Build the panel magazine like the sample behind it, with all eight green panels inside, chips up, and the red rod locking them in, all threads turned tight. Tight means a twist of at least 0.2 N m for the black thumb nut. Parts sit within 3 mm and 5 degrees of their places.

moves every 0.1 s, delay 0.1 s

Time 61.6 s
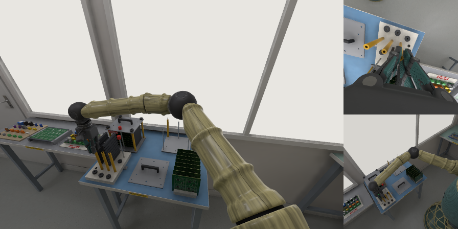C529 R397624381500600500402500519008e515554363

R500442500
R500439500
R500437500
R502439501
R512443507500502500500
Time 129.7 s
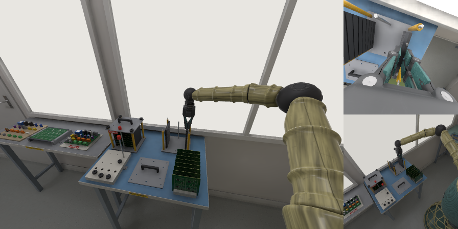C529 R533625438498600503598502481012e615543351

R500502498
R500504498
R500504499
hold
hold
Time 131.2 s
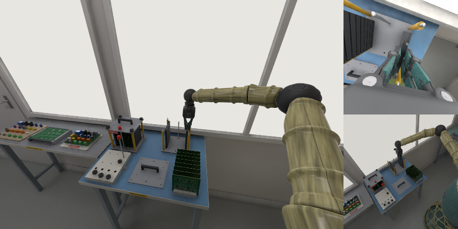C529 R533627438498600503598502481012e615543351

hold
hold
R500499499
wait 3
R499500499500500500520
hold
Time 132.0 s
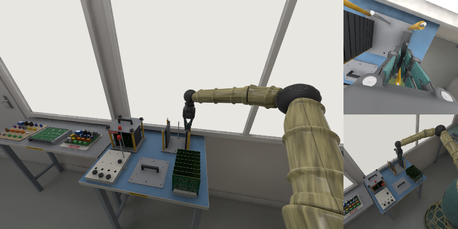C529 R533628438498600503598502481012e615544352

hold
hold
R499495500
R499487500500499500500
R497478497500498500500
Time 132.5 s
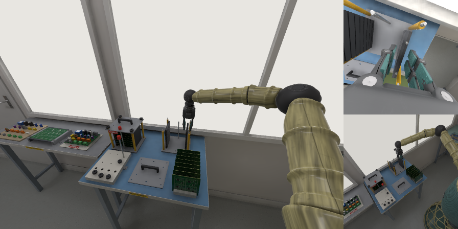C529 R533628438498600502598502481032e615544351

R493472494500495499500
R484475486500489499508
R470483474500480500500
R461494465499473500500
R456500460499469499500
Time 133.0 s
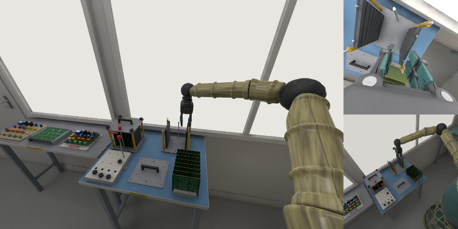C529 R526616432498600502600502498040e614538350

R454503459500467499500
R454503459500467500500e485501508
R454503459499467500500
R454504459499468500500
R453504459499468500500
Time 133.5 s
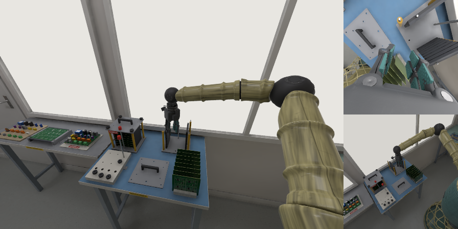C529 R502618410499600501583500555040e606537354

R453503458499468500500
R454503459499468500500
R456505460500468500500
R463510467500473500500e474505510
R475517477499482500500e480511510
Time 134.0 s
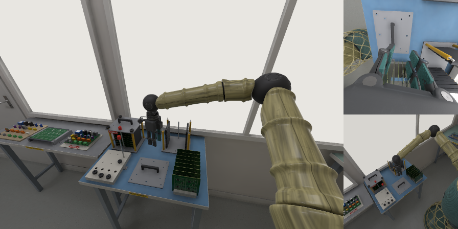C529 R478620389500600501537499593040e591536359

R486524487499490500500
R494527494499495501500
R497528497500498501500
R499528499
R499527500
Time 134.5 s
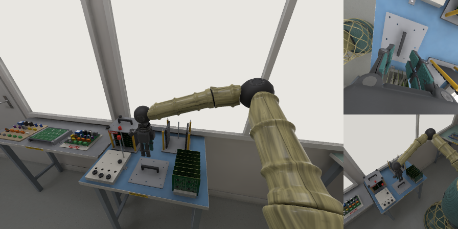C529 R470632382500600500518500598040e584542363

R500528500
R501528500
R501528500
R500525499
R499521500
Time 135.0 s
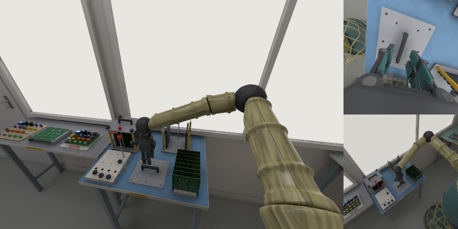C529 R470648382500600500519500598040e581549366

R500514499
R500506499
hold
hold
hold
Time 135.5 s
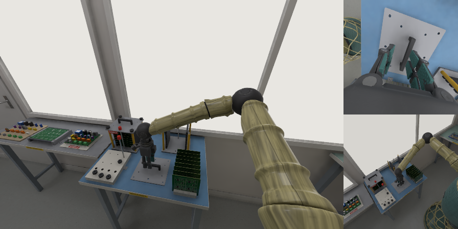C529 R470654382500600500519500598040e580552367

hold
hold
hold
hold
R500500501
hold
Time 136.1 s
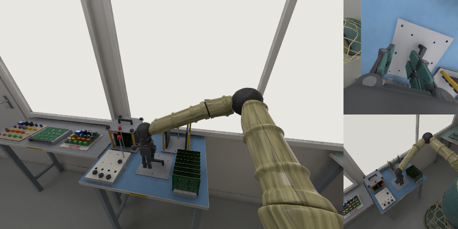C529 R470654382500600500519500598040e580552367

hold
hold
R503499506e504504500
R507498515
R514498527
R518499534
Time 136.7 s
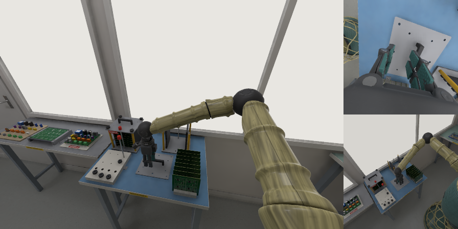C529 R471654385500600500519500598040e582553367

R514501526
R507503514
R502503505
hold
hold
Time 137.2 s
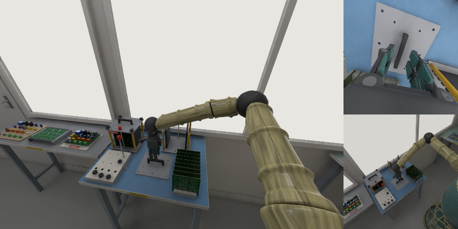C529 R477654396500600500519500598040e586555366

hold
hold
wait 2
R500505499
R500512499
R499518499
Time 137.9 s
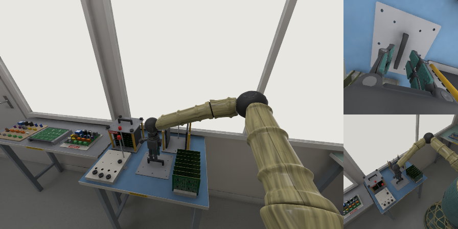C529 R477656396500600500519500598040e586555367

R499519499
R500517499
R500513499
R500507499500501500500
hold
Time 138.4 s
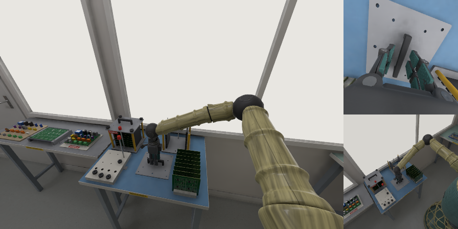C529 R477664396500600500519500598040e584559368

R499499500
R499499500500500500460
hold
hold
hold
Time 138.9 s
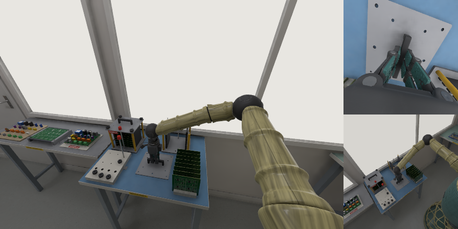C529 R477664396500600500519500598014e584559368

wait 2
R500491500
R500481500
R499466500
R500453499
R500444500e509477492
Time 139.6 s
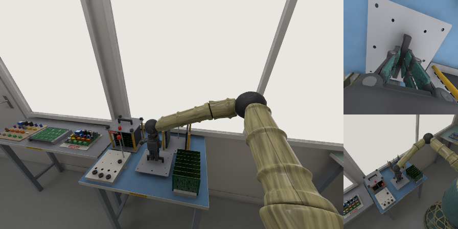C529 R477655395500600500519500598014e585556367

R500440500
R500439501
R500439501
R502440504
R506444509
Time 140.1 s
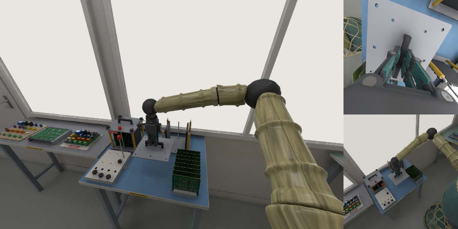C529 R478624396500600500519500598014e589542362

R517456523
R528471535
R535484543
R537491545
R537493545
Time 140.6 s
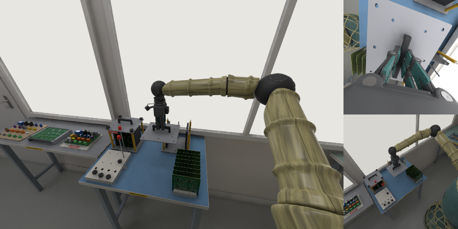C529 R490608411500600499519501598014e596536357

R536493544e511510500
R536494544
R536496544
R530500537
R523505528
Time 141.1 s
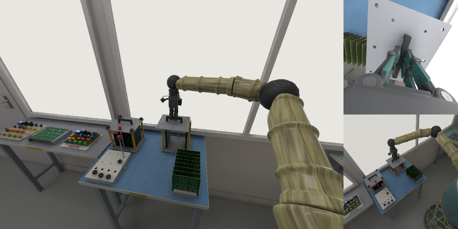C529 R510606435499600499519501598014e601541357

R512510514
R504512505
R499508499
hold
hold
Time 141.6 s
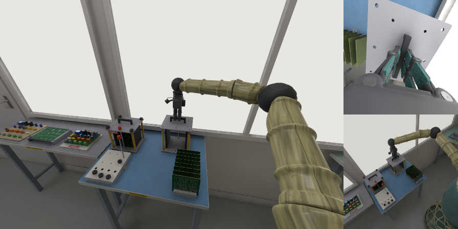C529 R515611441500600500519500598014e602545358

hold
hold
hold
R499497499
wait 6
R499502499500499499500
R498506499
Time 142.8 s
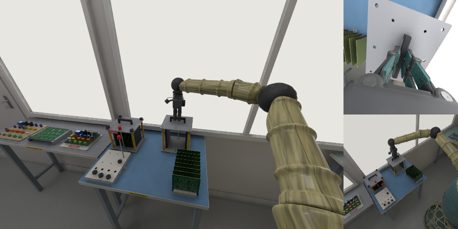C529 R515611441500600500520500598014e602545358

R498506499
R499503499
R500502499
R500502499
hold
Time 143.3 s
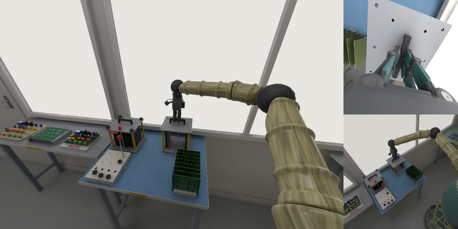C529 R514614441500600500519500598014e602546359

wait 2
R500500500
R499500500
R498500499
R498499498
R499497497
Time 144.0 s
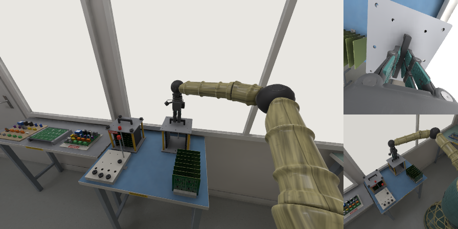C529 R514615441500600500519500598014e601546359

R500496497
R501497498
hold
R499498499
hold
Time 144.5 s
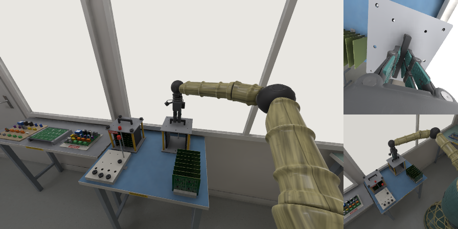C529 R515615440500600500519500598014e602546359

hold
hold
R499501498
R499504499
R500506498
R500505498
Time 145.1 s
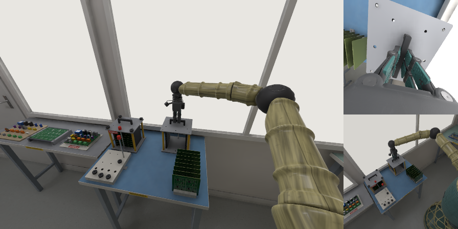C529 R514616441500600500519500598014e601547359

R500503498
hold
hold
hold
R499500498500500501520
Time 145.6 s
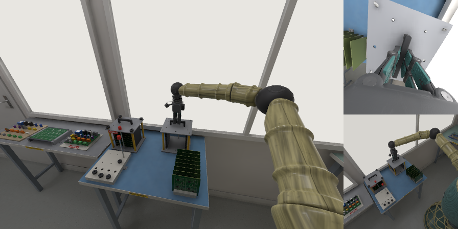C529 R515618441501600500519500598014e601547359

hold
hold
R500500500
R500496500
R499487499
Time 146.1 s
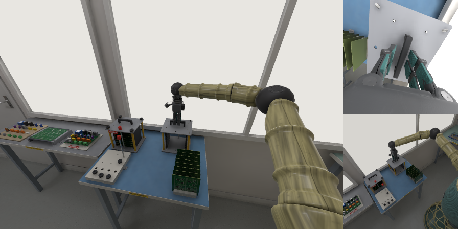C529 R514618440500600500519500598034e602548359

R495478496
R488474491
R475479482500499500510
R461490471
R452501464
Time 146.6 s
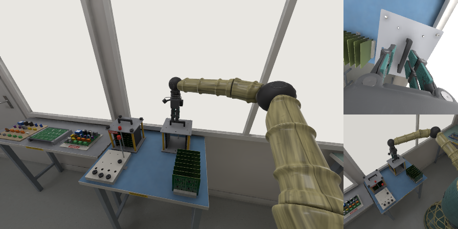C529 R509608437500600500518500598034e600543358

R450506463
R450507462
R451508462e475498507
R450508463500499500500e472499507
R449509463
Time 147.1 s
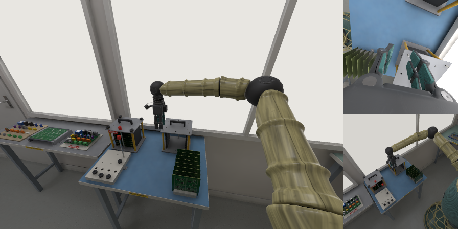C529 R483611417500600500518500598044e588539361

R449509462
R450508462
R451508462
R451508463500499501500
R451508463
